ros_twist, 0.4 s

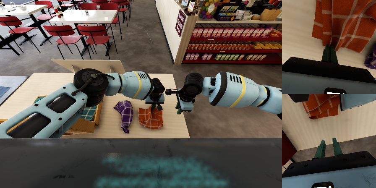R 398 -212 113, 0 0 -100, 100 -2 0, 25. L 474 -86 25, 6 -4 -100, 1 100 -4, 2. Base. Head 0 52. Camera 107 0 623, 62 0 -78, 0 -100 0

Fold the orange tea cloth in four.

right_twist: {linear: {x: 0.036, y: 0.037, z: -0.020}, angular: {x: 0.00, y: 0.00, z: 0.00}}
right_gripper: {position: 0.025}
left_twist: {linear: {x: -0.017, y: 0.059, z: 0.055}, angular: {x: -0.32, y: 0.07, z: -0.02}}
left_gripper: {position: 0.003}
cmd_vel: {linear: {x: 0.000, y: 0.000}, angular: {z: 0.000}}
head: {pan: 0.00, tilt: 0.00}
